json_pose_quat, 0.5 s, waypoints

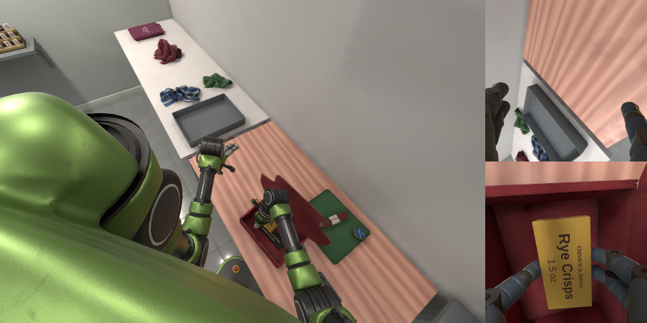R 375 88 97, 22 -7 -97, 93 -29 23, 51, tips 0 -34 145, 12 34 147, -12 34 146. L 476 369 251, 66 6 -75, -75 7 -66, 126, tips 0 75 145, 12 -74 147, -12 -74 147. Base. Camera 92 39 1005, 46 30 -84, 54 -84 0
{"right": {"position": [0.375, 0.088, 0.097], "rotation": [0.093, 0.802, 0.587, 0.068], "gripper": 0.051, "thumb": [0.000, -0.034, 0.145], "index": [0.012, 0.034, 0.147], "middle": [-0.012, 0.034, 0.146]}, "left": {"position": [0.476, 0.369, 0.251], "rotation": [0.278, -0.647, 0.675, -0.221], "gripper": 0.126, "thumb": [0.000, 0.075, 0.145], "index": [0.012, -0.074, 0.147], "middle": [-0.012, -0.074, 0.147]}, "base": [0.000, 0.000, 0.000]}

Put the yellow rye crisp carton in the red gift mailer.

{"right": {"position": [0.373, 0.093, 0.062], "rotation": [0.073, 0.803, 0.589, 0.053], "gripper": 0.036, "thumb": [0.000, -0.029, 0.145], "index": [0.012, 0.030, 0.146], "middle": [-0.012, 0.030, 0.146]}, "left": {"position": [0.477, 0.369, 0.251], "rotation": [0.274, -0.648, 0.675, -0.221]}, "base": [0.000, 0.000, 0.001]}
